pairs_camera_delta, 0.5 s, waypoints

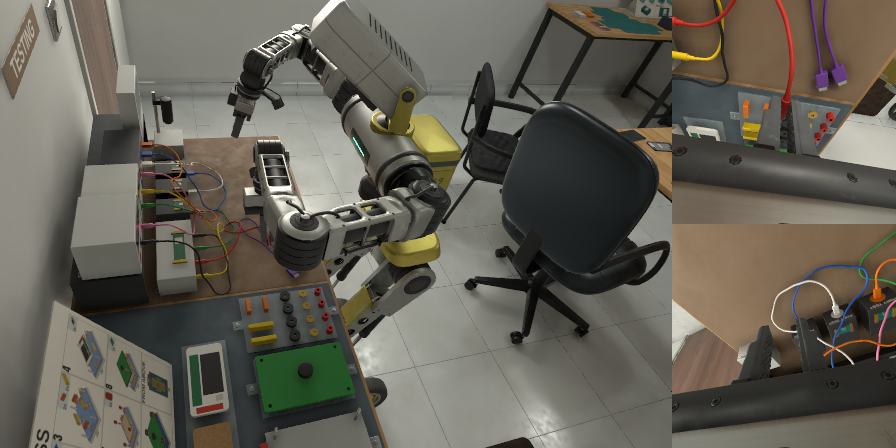R -282 -267 1266, -40 67 63, 4 70 -71, 27. L -163 29 1075, -8 87 49, 96 -6 27, 9. Base. Camera 902, 15 -71 -69

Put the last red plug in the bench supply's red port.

R: position x=+0 y=+0 z=+0 | L: position x=-45 y=+4 z=-49 rotation rx=-6.0 ry=+25.8 rz=+25.0 grip=-9 | base forward=+0 left=+0 turn_left=+0.0
